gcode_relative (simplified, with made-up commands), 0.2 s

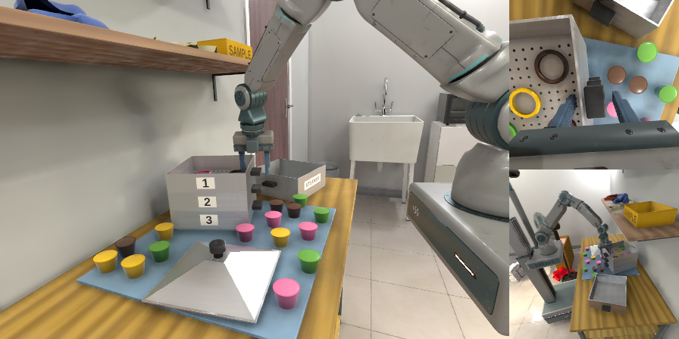R 554 -253 151, 1 -16 -99, -100 -8 0, 58. Camera 402 543 382, 18 -95 -27, -98 -18 -4

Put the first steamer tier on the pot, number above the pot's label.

G91 G1 X0.1 Y0.2 Z-0.4 A0.0 B0.0 C0.0 S18.2
